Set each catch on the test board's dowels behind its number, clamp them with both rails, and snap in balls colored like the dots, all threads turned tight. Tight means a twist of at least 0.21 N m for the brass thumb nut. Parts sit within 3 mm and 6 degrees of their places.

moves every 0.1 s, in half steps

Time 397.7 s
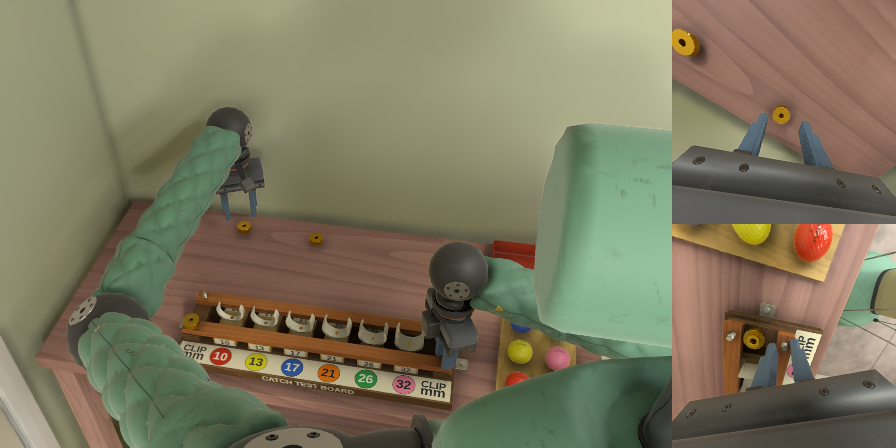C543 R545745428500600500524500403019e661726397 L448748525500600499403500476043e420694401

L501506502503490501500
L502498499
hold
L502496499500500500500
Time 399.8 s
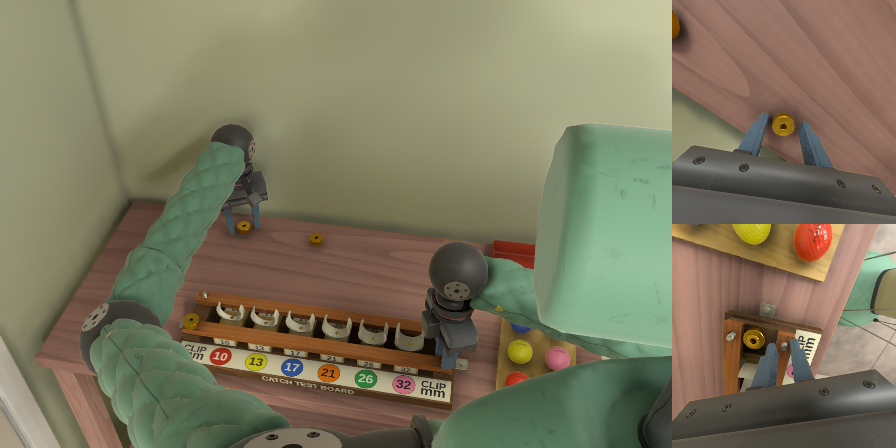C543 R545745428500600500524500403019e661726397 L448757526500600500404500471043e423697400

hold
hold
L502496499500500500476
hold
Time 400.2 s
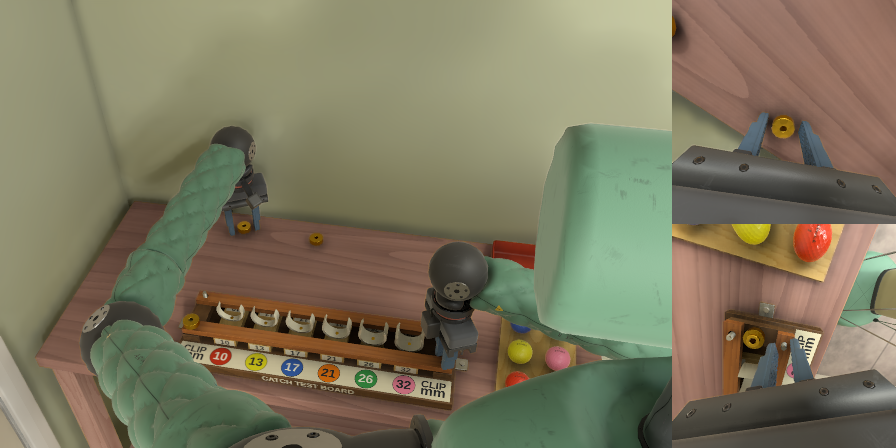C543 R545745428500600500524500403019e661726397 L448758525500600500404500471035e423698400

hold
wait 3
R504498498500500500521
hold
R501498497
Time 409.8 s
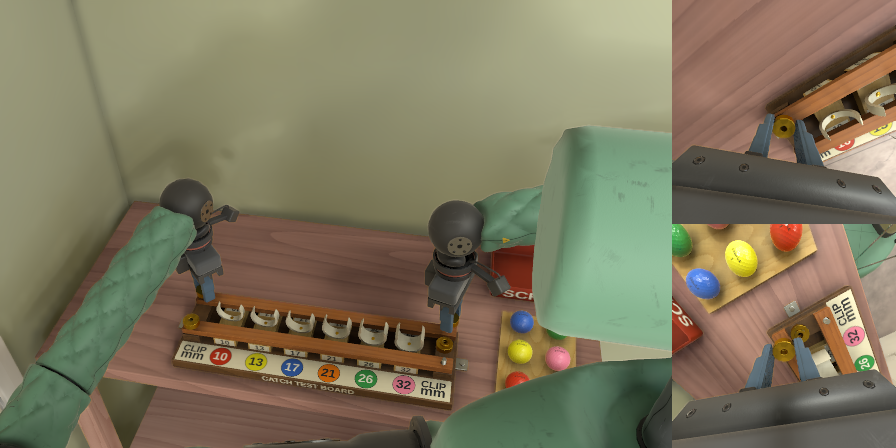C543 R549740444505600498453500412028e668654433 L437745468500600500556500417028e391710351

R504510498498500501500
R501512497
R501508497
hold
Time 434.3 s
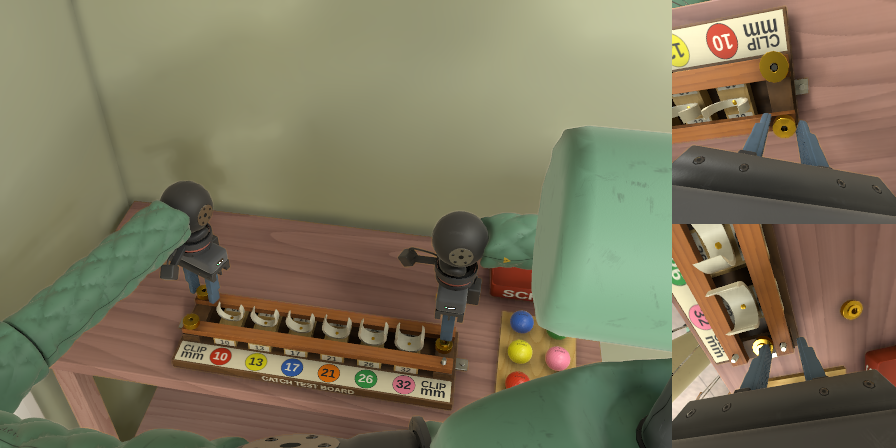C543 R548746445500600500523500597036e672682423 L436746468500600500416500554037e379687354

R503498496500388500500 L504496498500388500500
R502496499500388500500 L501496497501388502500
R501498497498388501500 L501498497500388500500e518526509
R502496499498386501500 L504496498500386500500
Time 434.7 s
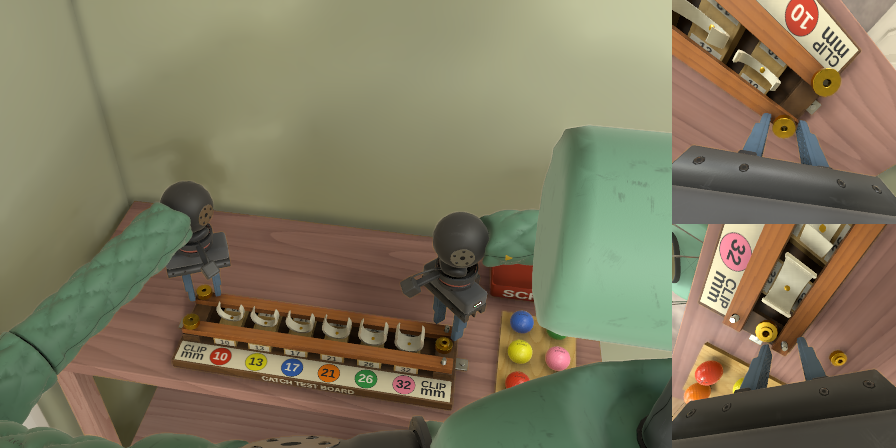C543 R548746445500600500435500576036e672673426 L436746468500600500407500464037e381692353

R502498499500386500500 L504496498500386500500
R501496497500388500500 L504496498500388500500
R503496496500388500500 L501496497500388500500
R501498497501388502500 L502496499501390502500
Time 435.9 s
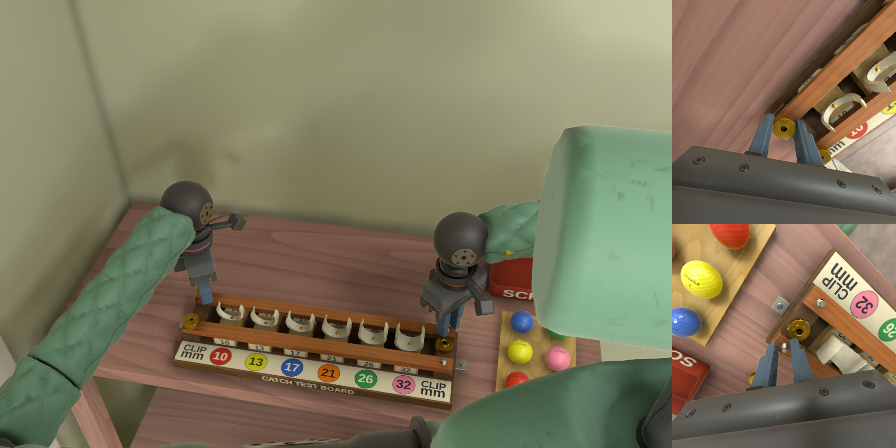C543 R548746445500600499421499439018e670661430 L437746468500600500532500405029e387704351

R502496499502612499500 L501496497500614500500
R503498496500612500500 L501496497500614500500
R501498497500614500500 L501496497500614500500
R502498499500612500500 L501496497500612500500
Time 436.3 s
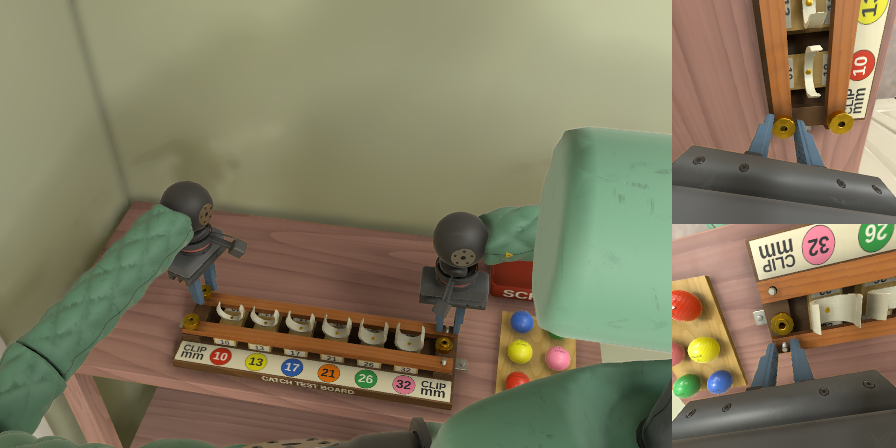C543 R548746445500600500404500527018e671668428 L437746468500600500442500418029e383697352

R502498499500612500500 L502496499500612500500e493472517
R501498497500612500500 L502496499500612500500
R503498496500614500500 L502496499500614500500
R504498498502612499500 L502496499500612500500
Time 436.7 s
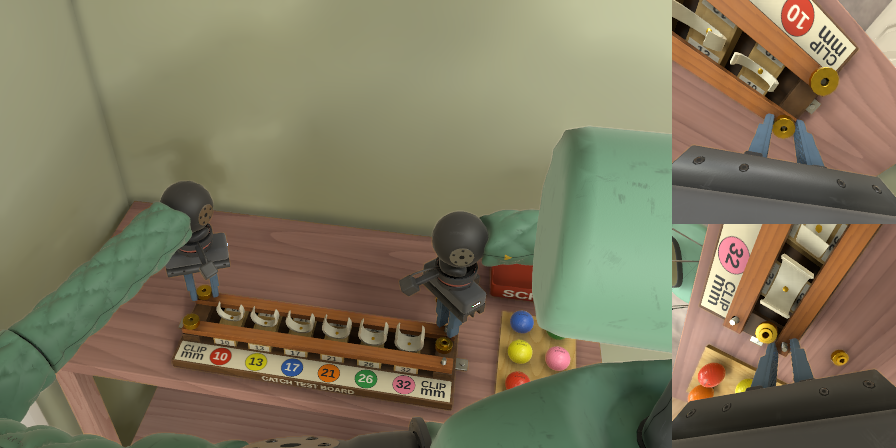C543 R548746445500600499456501590018e672676425 L436746467500600500401500488029e380690354

R502498499502612499500 L504496498500612500500
R501498497500612500500e493534490 L504496498500612500500
R502498499500614500500 L504496498500614500500
R504498498502612499500 L504496500500612500500
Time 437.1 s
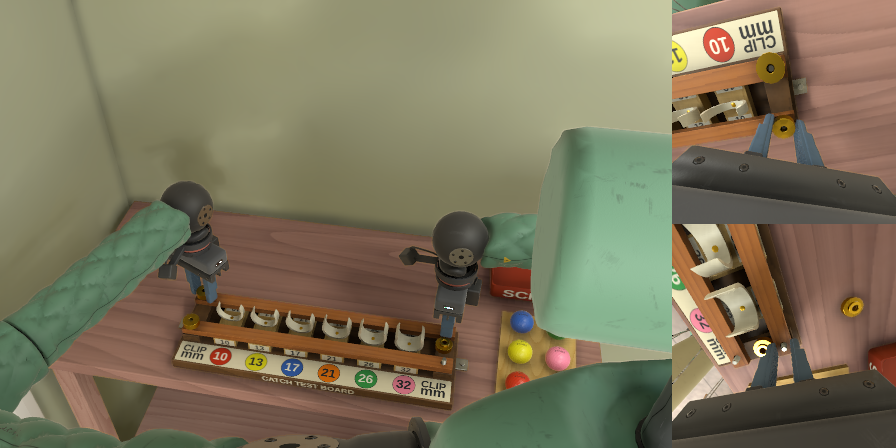C543 R548746445500600499537501593018e672683422 L436746467500600500425500566029e379686355

R503498496502610499500 L506496499500612500500
R501498497500614500500 L505496497500614500500e500482518
R502498499500612500500 L505496497500612500500
R504498498500612500500 L505496497499614498500
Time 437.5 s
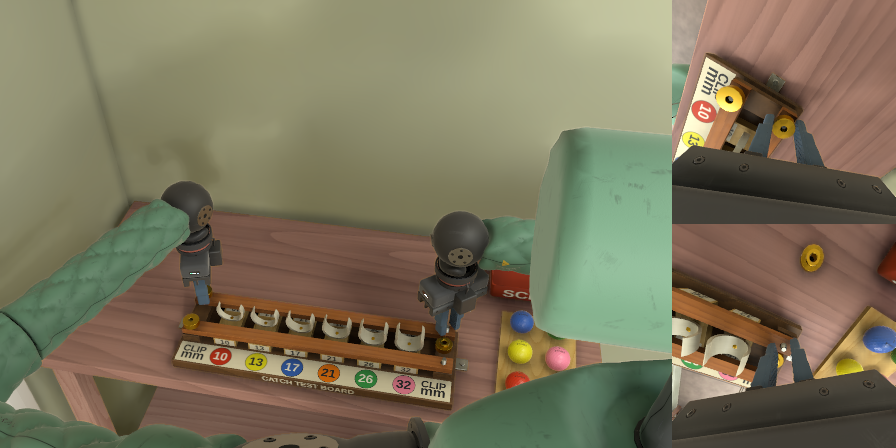C543 R548746445500600499593500536018e672692418 L436746468500600500497500600029e377681356

R503498496502614499500 L505496497499614498500
R501498497502614499500 L505496497500614500500
R501498497500614500500 L507496496500614500500
R501498497500612500500 L506496495500612500500
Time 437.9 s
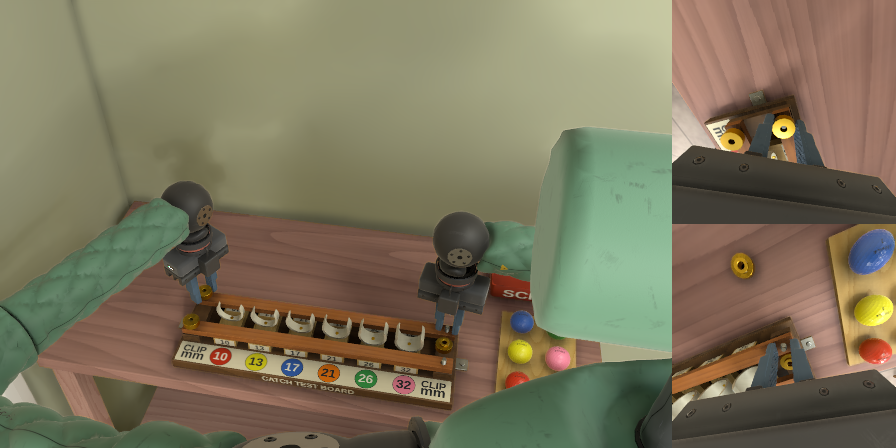C543 R548746445500600499589500454018e670703413 L436746468500600500572500569029e376678356

R503498496500612500500 L504496496500614500500
R502498499499612498500 L502496499500614500500e504488518
R502500499499606498500 L502496499500608500500
R502500499502568499500 L503496501500572500500
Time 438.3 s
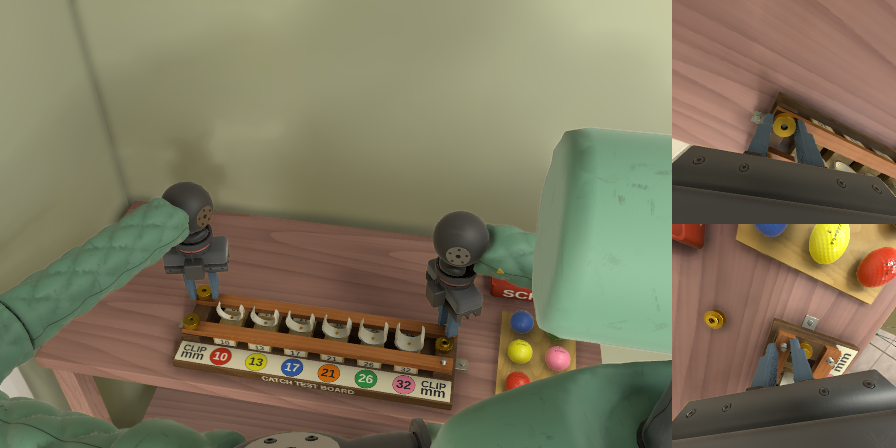C543 R548746445500600499528499404018e666714406 L436746467500600500600500496030e375675357

L504496498500528500500
hold
R501496497 L504496498
R501496497500500500500
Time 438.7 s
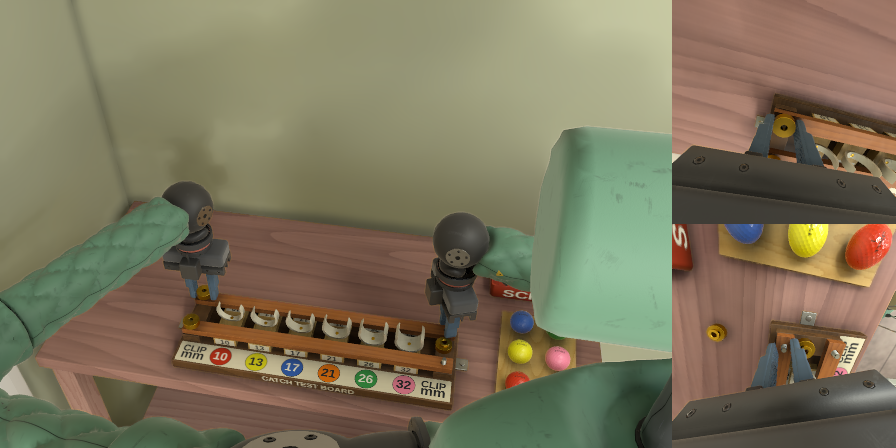C543 R548746445500600500517500401018e666715405 L436746468500600500599500484028e375674357

hold
R504498498500498500518 L504496498500498500510
R504498498500494500500 L504496498500496500509
R501498497500472500500 L504496498500472500500
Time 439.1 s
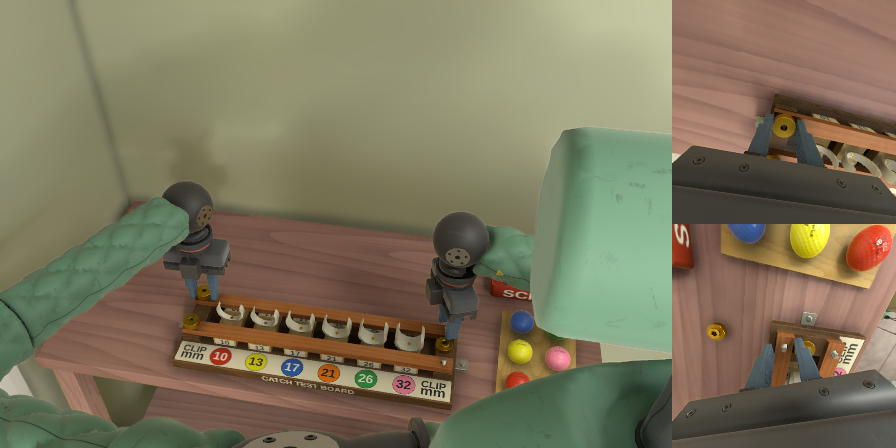C543 R548746445500600500519500402029e666715406 L436746468500600500599500484029e375674357

R501498497500436500500 L504496498500432500500
R502498499500410500500 L501496497500404500500
R504498498500400500500e512448532 L501498497500392500500
R502496499499396503500 L501498497500390500500
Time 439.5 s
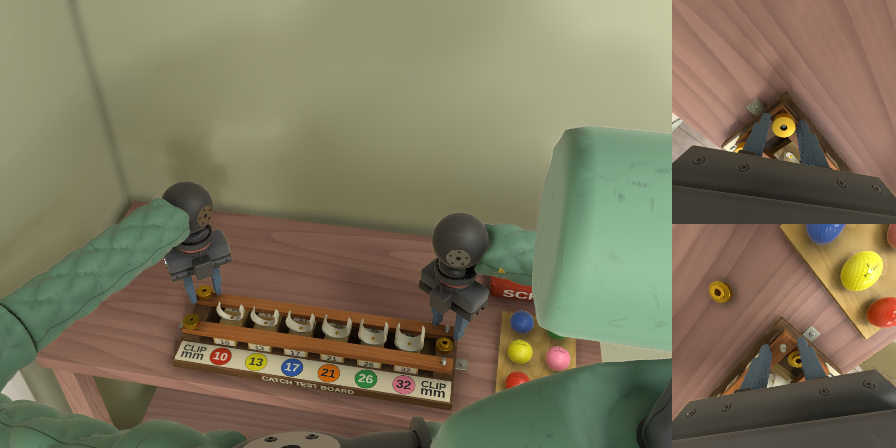C543 R549746445501600500577499436036e669706411 L437746468500600500585500553037e376677357

R502496499499394503500 L502496499501390502500
R503496496500394500500 L504496498501390502500e512518510
R503496496500396500500 L504496498500390500500
R502496499500422500482 L501496497500418500482
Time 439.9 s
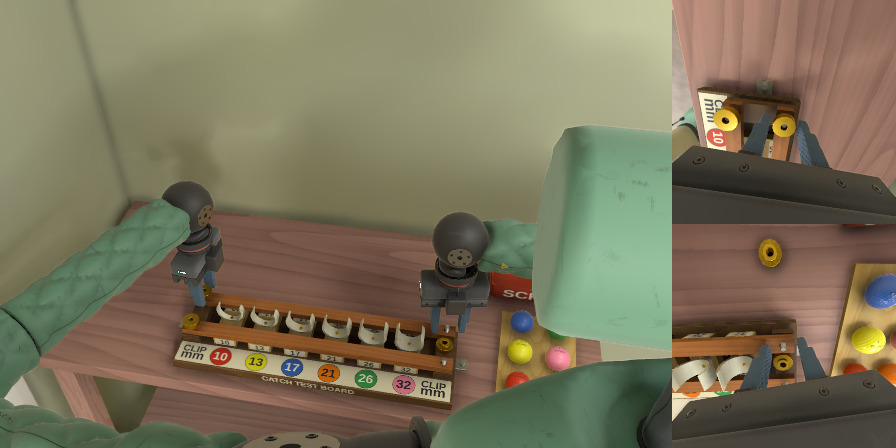C543 R548746445501600500600499507036e671696416 L437746468500600500521500598037e377680356

R502498499
R501496497501516502500 L502494499500516500500
R501494497501562502500 L503494496500564500500
R503494496500592500500 L503492496500596500500
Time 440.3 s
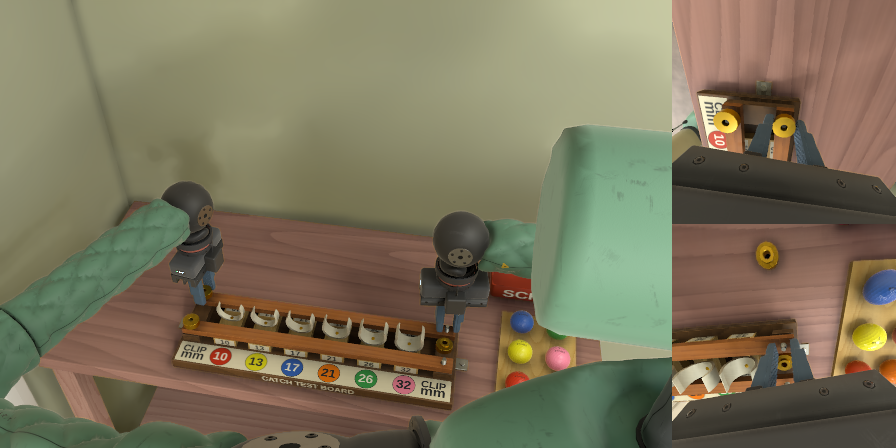C543 R548745445500600500599500485018e671697415 L437746468500600500541500591030e377680356

R503496496500604500500 L503490496500610500500
R501496497500604500500 L501490497500612500500
R502496499500606500500e480542483 L502492499500612500500
R502498499500604500500 L502492499500614500500e503486519
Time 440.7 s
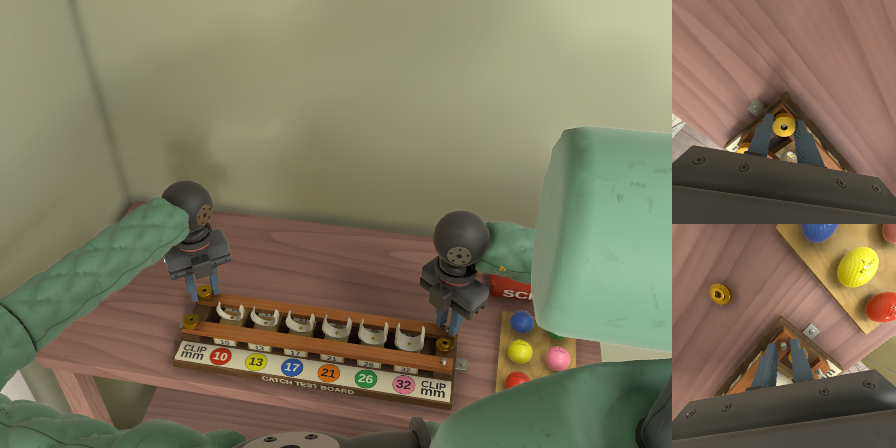C543 R548745445500600500560500420018e669707411 L436746467500600499595500532029e376677357

R502498499500604500500 L504494498500612500500
R504498498500582500500 L502494499500588500500
R504498498500540500500 L504494498500544500500
hold
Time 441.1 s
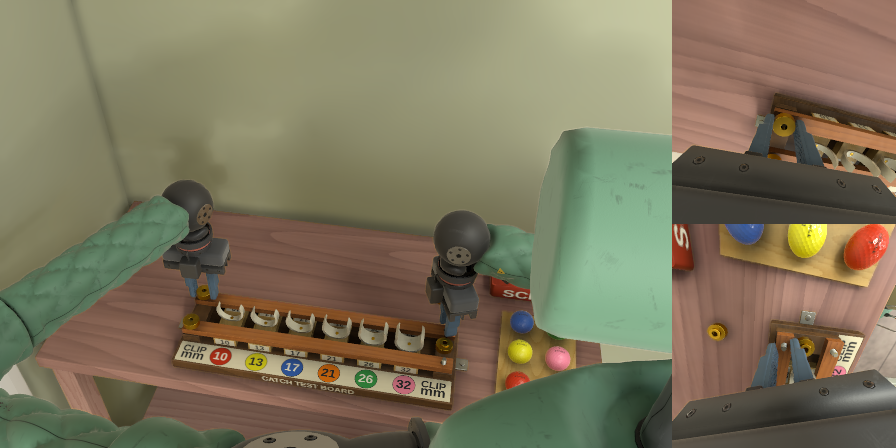C543 R548745445500600499517500401018e666714406 L436746468500600499599500483028e375674358

hold
hold
R502486495500492500500
R501474493500480500500
R499462489500454500500
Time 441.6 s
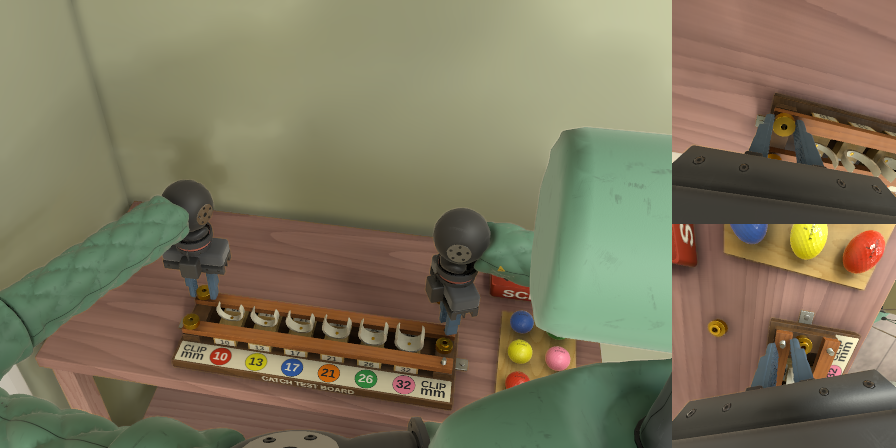C543 R548743445500600499523499403018e667712407 L436746468500600499599500483028e375674358

R499458485500426500519
R498472479500406500500 L504494498502500499500
R497488477500394500500
R497500477501398502500
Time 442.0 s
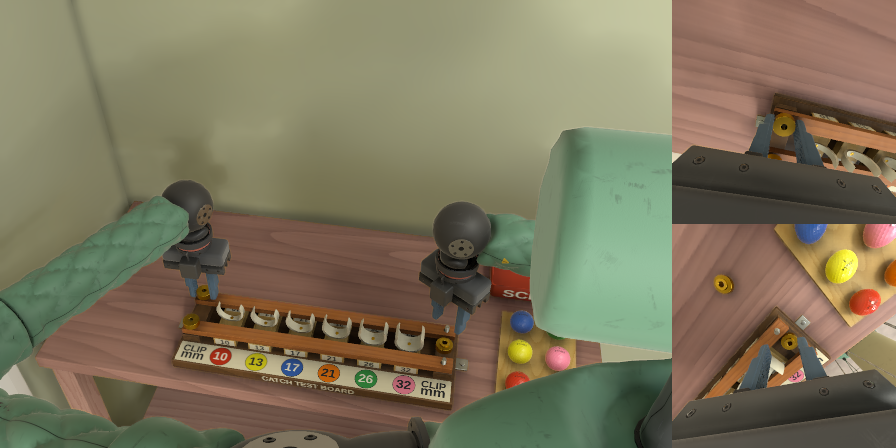C543 R547738441501600500577499436037e669703413 L436746468500600500599500483028e375674357

R498506479501410502500
R500510487500440500500
R501510493500468500500
R502508495498488501500
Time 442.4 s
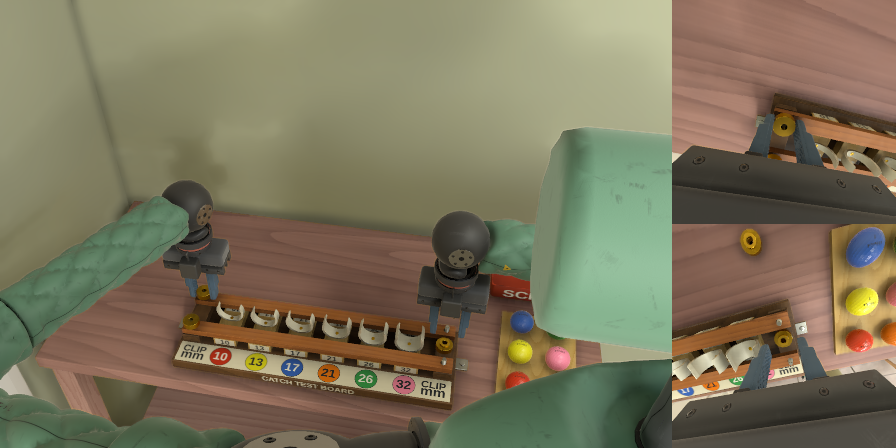C543 R547739439500600500597500478037e670699415 L436746468500600500599500483028e375674357

hold
R504498498500500500500
hold
hold
R499506498
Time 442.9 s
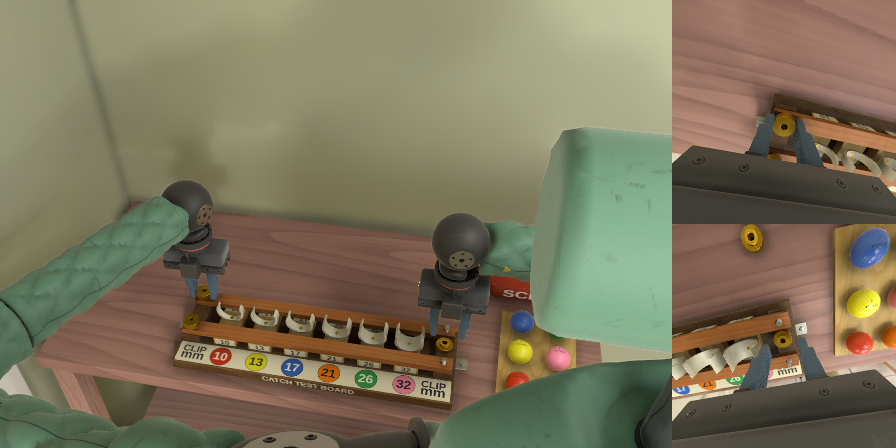C543 R547740438500600500598500481037e670699415 L436746468500600500599500483028e375674357

R498516496
R500528496
R501534497
R502532499
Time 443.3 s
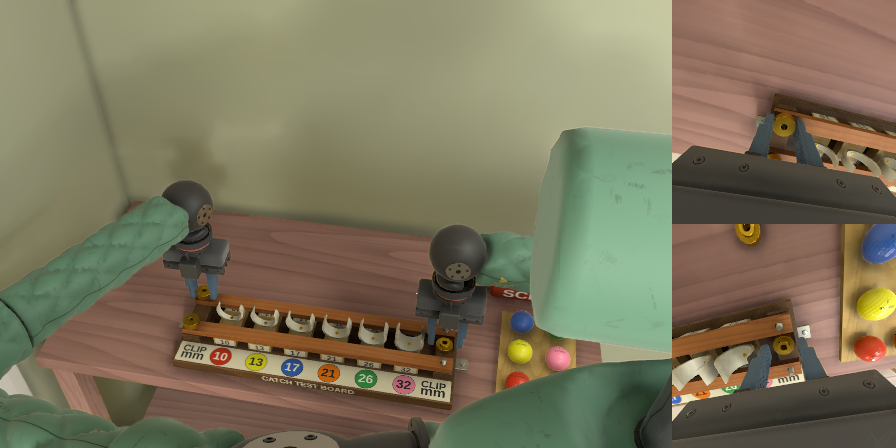C543 R546747438500600499598500481037e670701414 L436746468500600500599500483028e375674357

R502520499503500501500
R502510499
hold
hold
R503498496500500500482
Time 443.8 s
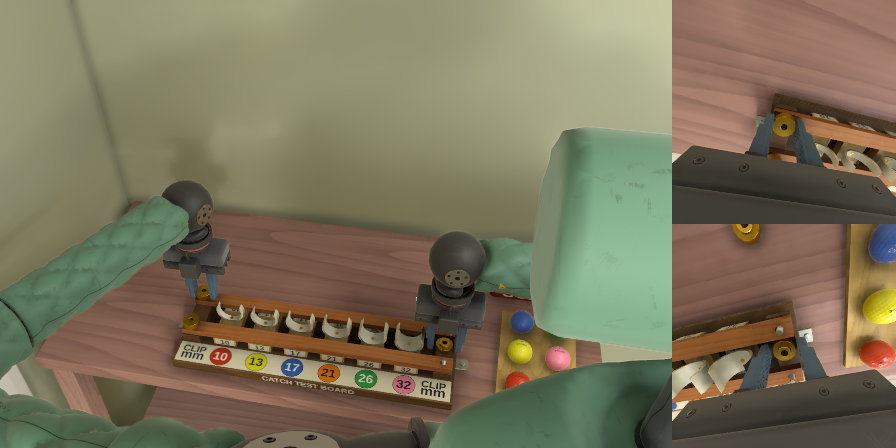C543 R546749438500600500598500481037e670703413 L436746468500600500598500483028e375674357

hold
hold
hold
R502498499
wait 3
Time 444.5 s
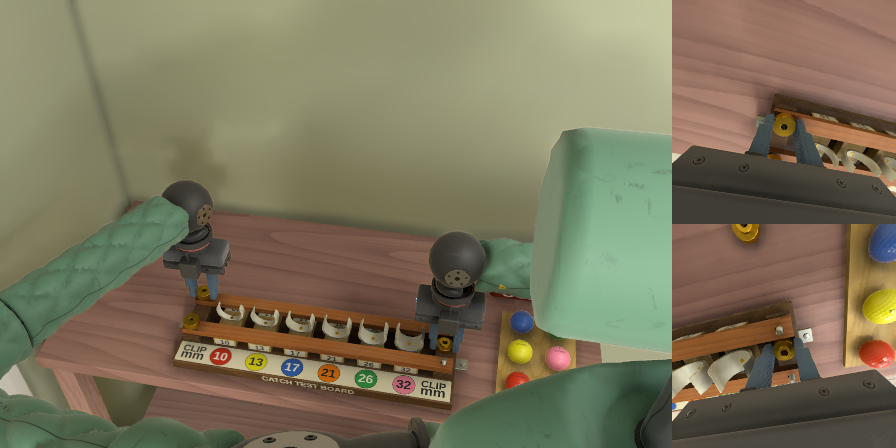C543 R546749438500600500598500480028e670703413 L436746468500600500598500483028e375674357

L504494498500500500512
hold
hold
hold
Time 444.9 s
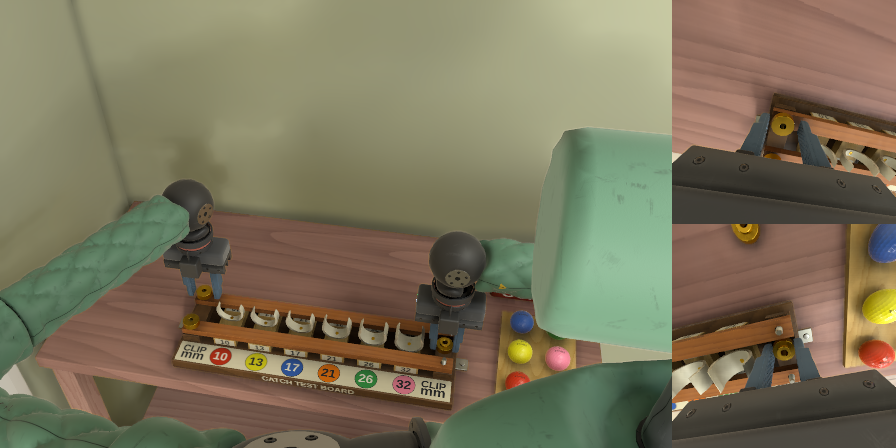C543 R546749438500600500598500480028e670703413 L437745468500600500598500483040e375674358

hold
R501496497 L501496497
R501492497 L501490497
R502488499 L502480499
R504480498 L504468498500496500500
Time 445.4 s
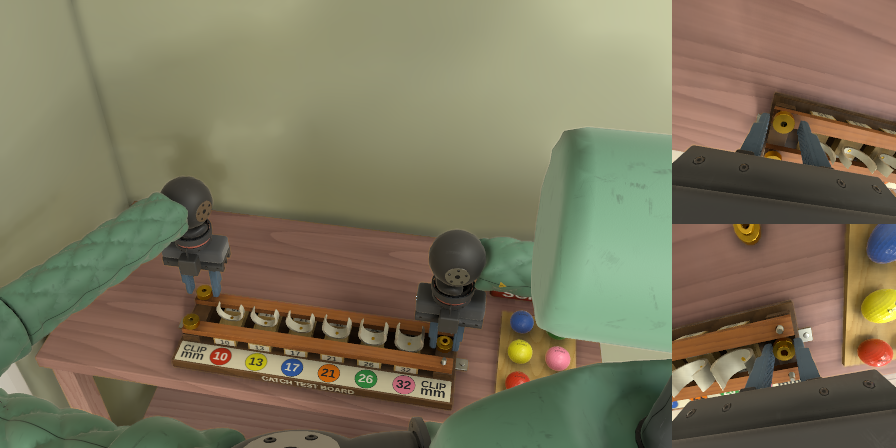C543 R546748438500600500598500481028e670702413 L436743468500600500599500483040e375674357

R504472498 L505458497501492497500
R502464499 L507446496500480496500
R502458499 L512436496499462489500
R501454497500500504500 L524432495498440483500
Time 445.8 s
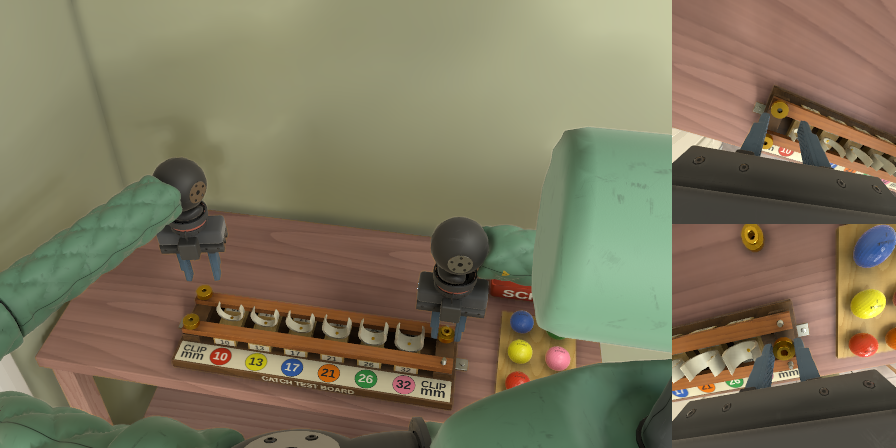C543 R546741438500600500598500480028e670700415 L438732467506600500600494505040e374671356

R501452497498500510500e509484505 L537434493494420479500
R500452500499500521500 L548442489488408475506
R497450504497500535500 L561448488483402470500e504506503
R496454504496500546500 L569458486479402470500e504510504
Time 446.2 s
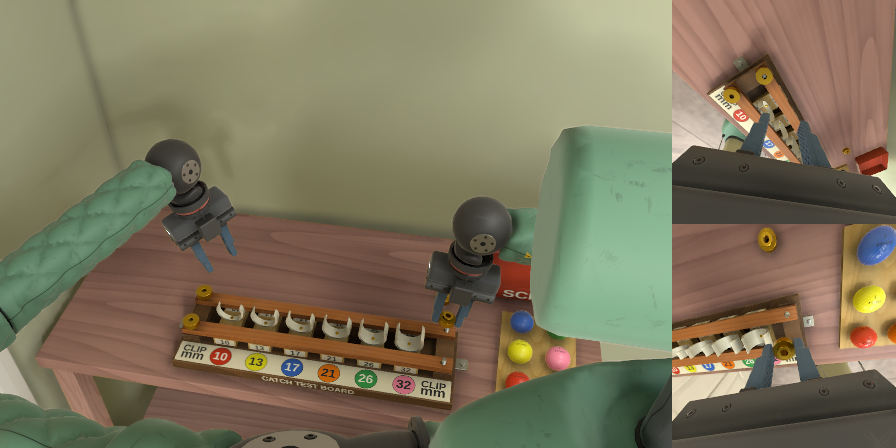C543 R546731439481598499596519480028e676698412 L449720465525597501572480567040e373670354

R496452506496500555500 L571462485472402471500e508516507
R497450508496500560500 L573470486467404469500e512522510
R498450514496500560500 L576472487463406469500e511522508
R500452518496500560500 L575476485458408469500e511522508
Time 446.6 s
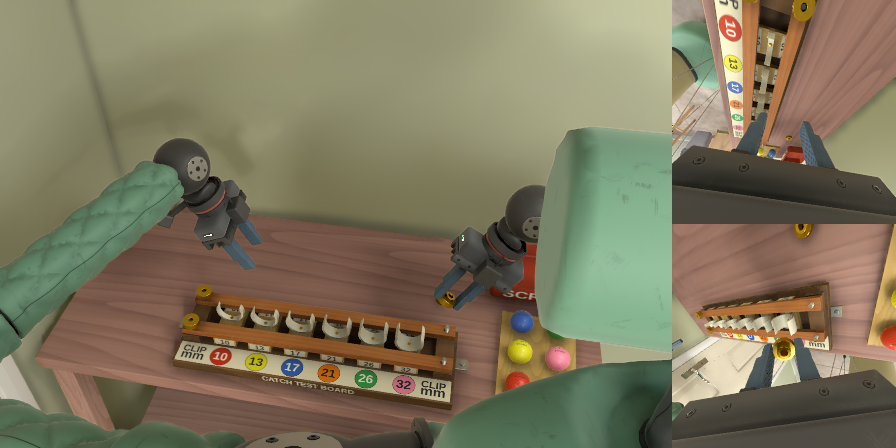C543 R545721441442581496580556479028e689703399 L465715463545589502506494600046e373673354

R503456523497500562500 L573476486454410469500e512522510
R506458526497502562500 L576480487448412468500e512522510
R510460529497502562500 L576482487444418468500
R509460531495500563500 L578482486440420469500
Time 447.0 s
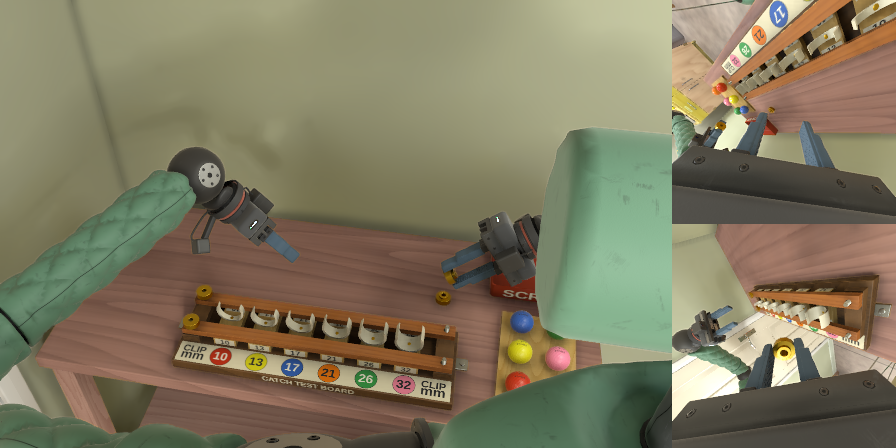C543 R545713447415553495553582478028e697711384 L479711460560580503455530584046e374676354

R509464536495500563500 L578482486435422468500
R501468533497500562500 L576482487432426467500
R490472525498500559500 L575484490429430466500
R486476516496500551500 L575484490426436468500e518524518
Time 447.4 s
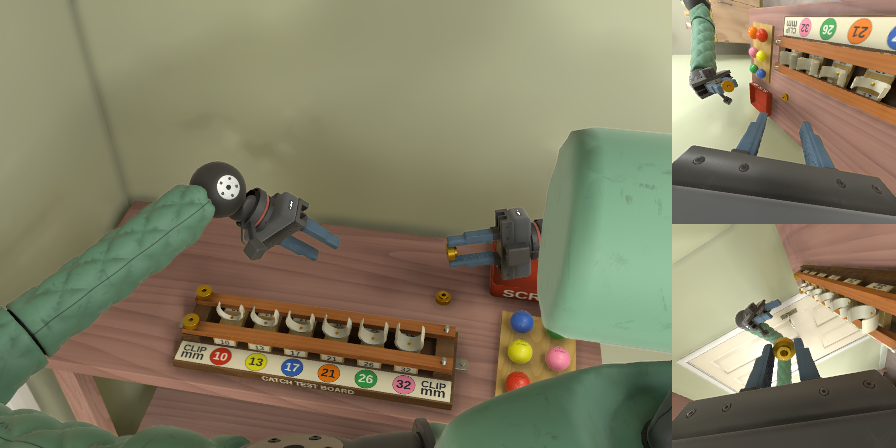C543 R545706454400507494508597475028e689728372 L497708458577563505437576515046e377681355

R485482505495500540500 L574486488421438466500
R489488501498502528500 L577484489416442466500
R495494498499502516500 L577488489416448466500
R499496498500500509500 L580486490412452466500e526530525
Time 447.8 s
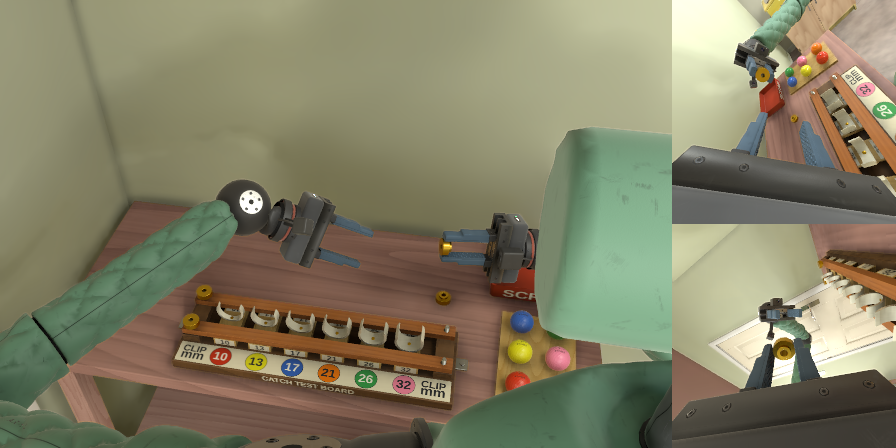C543 R543704455401489495490596474028e679739365 L513705456589545505465575444046e380686358

L576488491410456467500e526528525
L575490494407462466500e529530528
L573490495407466466500e531532527
L566492494411472468500e531532527
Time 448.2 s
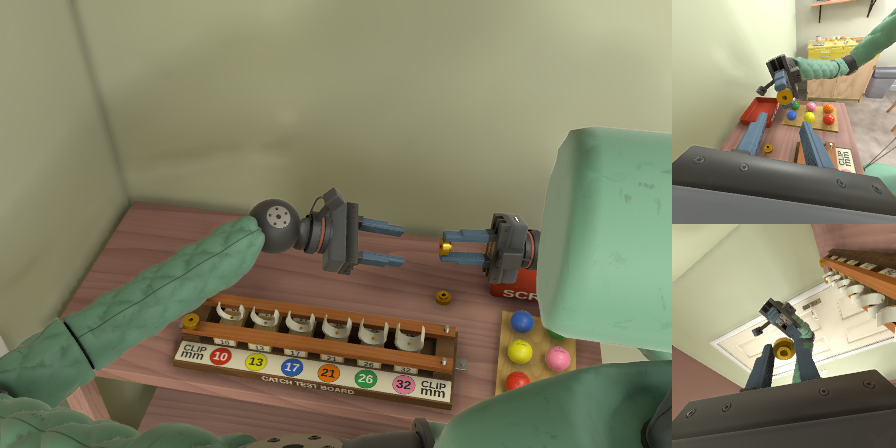C543 R543704455401488494490596474028e677740365 L527704455596528506497531405046e385691362

R503496496 L558494496416480470500e530532525
L546494497432486476500
L535494498453490481500
L521496498472494489500
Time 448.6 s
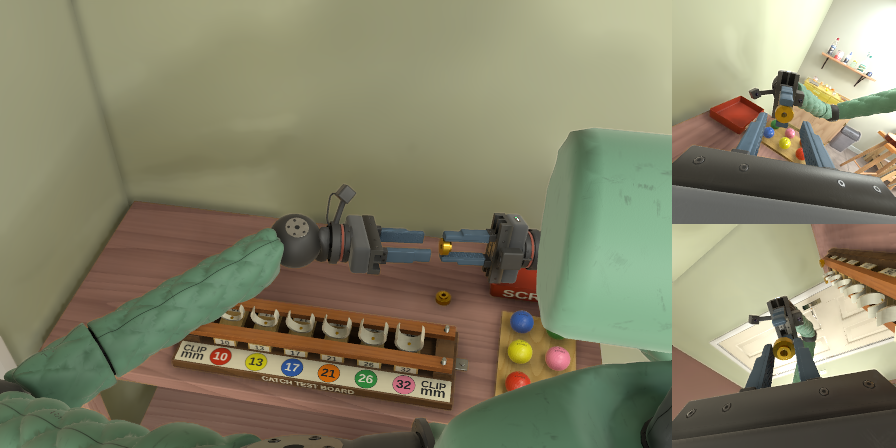C543 R543704455401488494490596474028e678740365 L537703455599513507510478403046e389696365

L513498498
L505498497497500499500
hold
hold
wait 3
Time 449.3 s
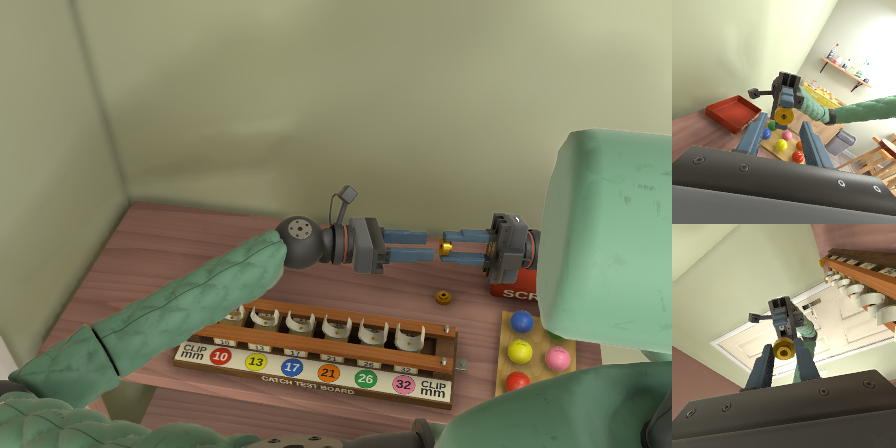C543 R543704455401488494490596474028e678740365 L538703455599512507510475404046e390696366

L508498498
L513498498
L521498498500502500500
L527500500
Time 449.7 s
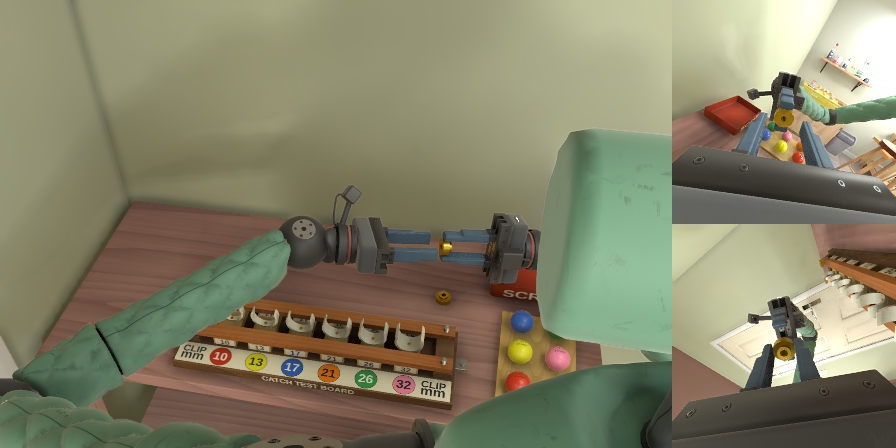C543 R543704455401488494490596474028e678740365 L540703455599512506509475404046e391697367

L530502501
L527500500
L519498497
L512498496
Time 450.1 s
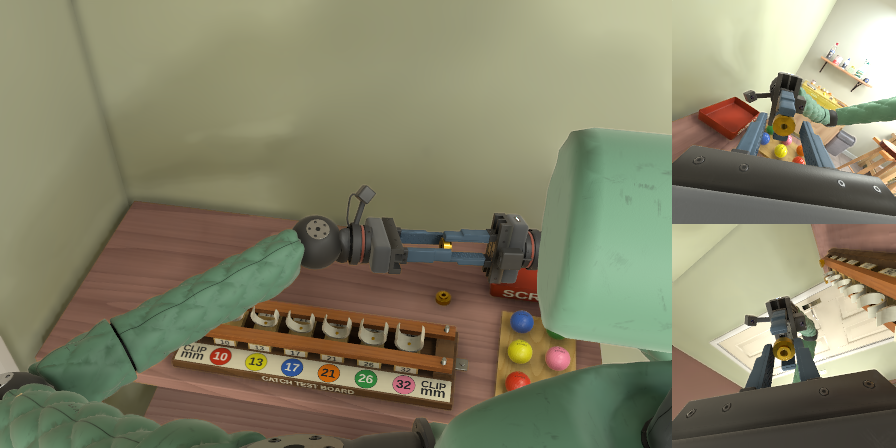C543 R543704455401488494490596474028e678740365 L545704455599512506509475404046e394698370

L505498497
hold
L502496499500500500473
hold
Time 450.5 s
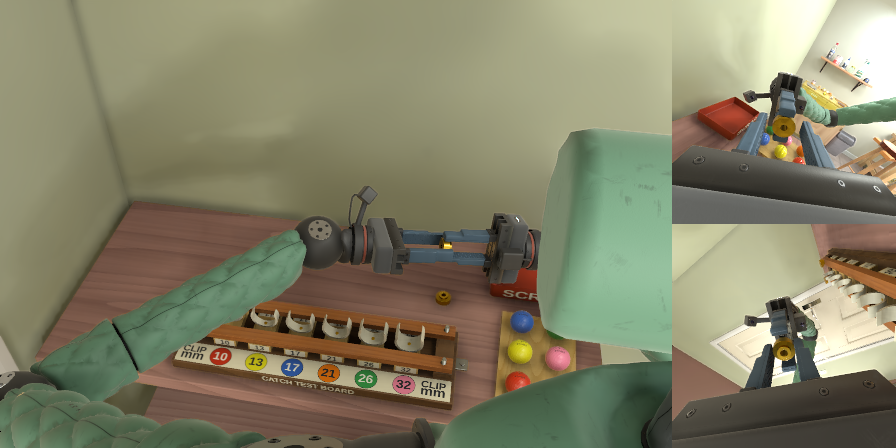C543 R543704455401488494490596474028e678740365 L546704455599512506509475404045e395698371

hold
hold
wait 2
R501498497500500500516
hold
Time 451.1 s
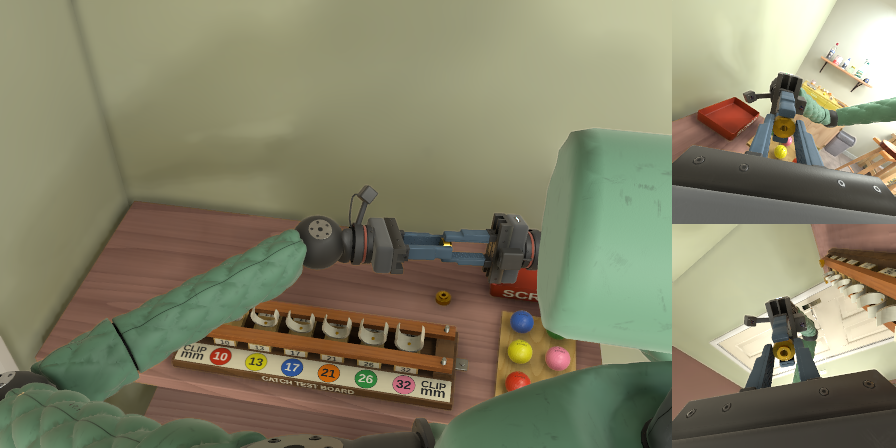C543 R543704455401488494490596474036e678740365 L546704455599512506509475404028e395698371

hold
hold
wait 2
R508498498
R515498499
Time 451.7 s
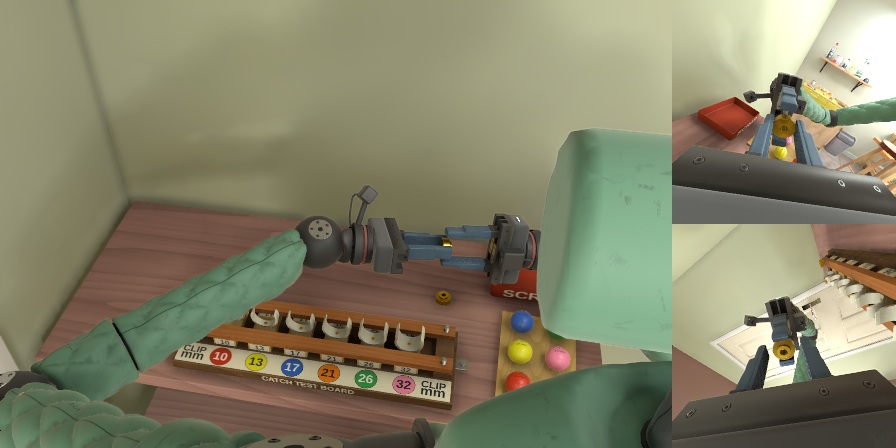C543 R544704455401488494490596474044e678740364 L546704455599512506509475404028e395698371

R524500499e500502496 L501498497501500502500
R531500500e503500492 L501498497502500504500
R540504500501500497500e517492494 L498500492505502511500
R550506502502500490500e533478499 L494506487509504522500
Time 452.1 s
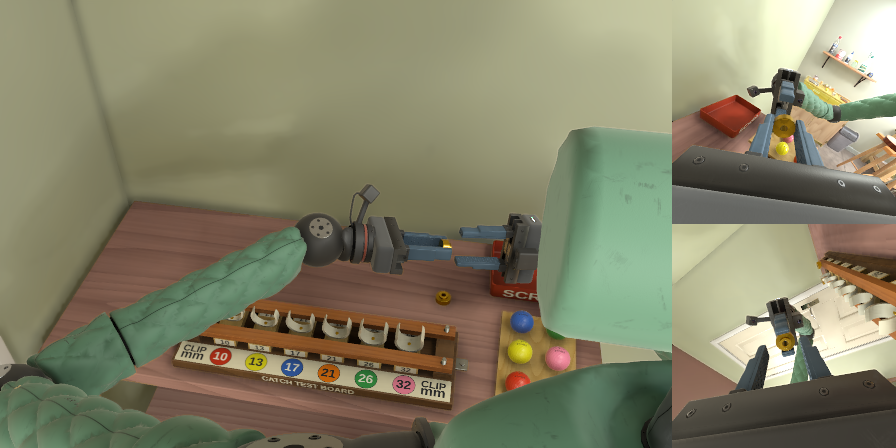C543 R551705456401490494492596474044e681739362 L546705454598517505509478403028e394696372

R555512504501500479500 L494512479515506535500e482432531
R556516506503500465500 L497518468520508548500e485424537
R556520506505500451500 L502528459524512557500e495416549
R562522507505500437500 L501532453524516562500e507412559
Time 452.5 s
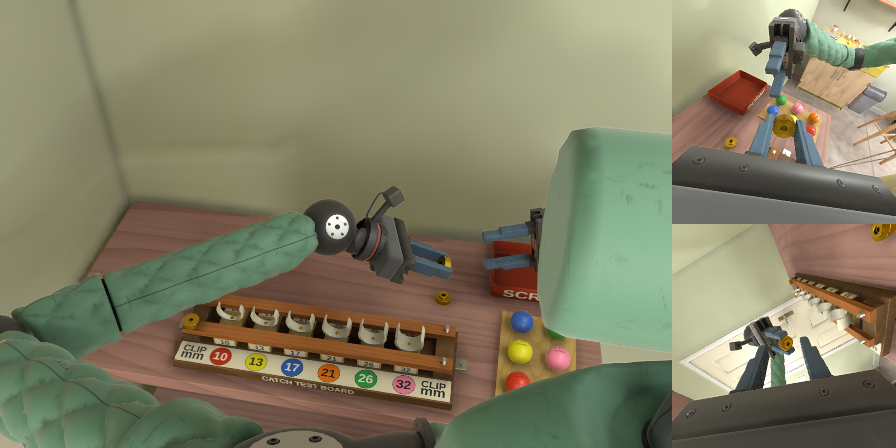C543 R562709457401513495514596476044e697725365 L545709449589545504508493401028e390679379

R562528507504498431500 L502538450523518564500
R563530506503498429500 L502542450520520564500
R564530508504500427500 L503544452519524564500
R563530506505500428500 L502544454515528562500
